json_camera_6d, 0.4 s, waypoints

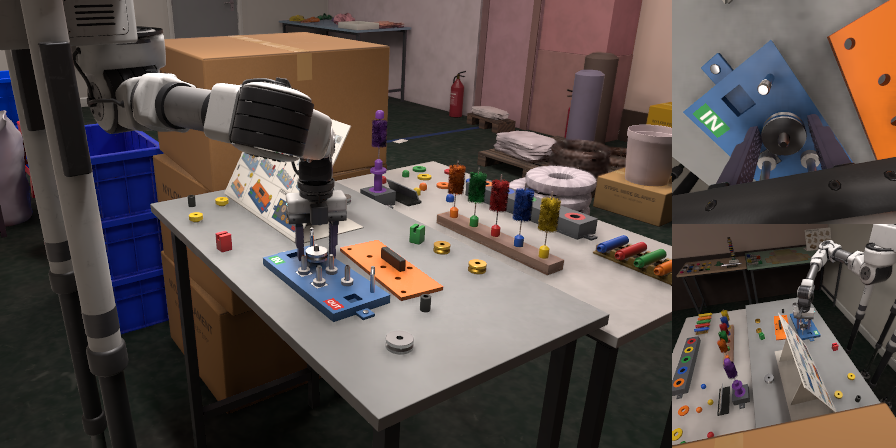R -38 57 1216, 0 93 38, 98 -7 17, 52. Base. Camera 550, 0 -93 -38
{"arm": {"position": [-0.038, 0.057, 1.216], "rotation": [-0.182, -0.373, 0.910, 0.983, -0.066, 0.170], "gripper": 0.052}, "base": [0.000, 0.000, 0.000]}

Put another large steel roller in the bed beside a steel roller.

{"arm": {"position": [-0.032, 0.029, 1.208], "rotation": [-0.191, -0.373, 0.908, 0.982, -0.070, 0.177], "gripper": 0.052}, "base": [0.000, 0.000, 0.000]}
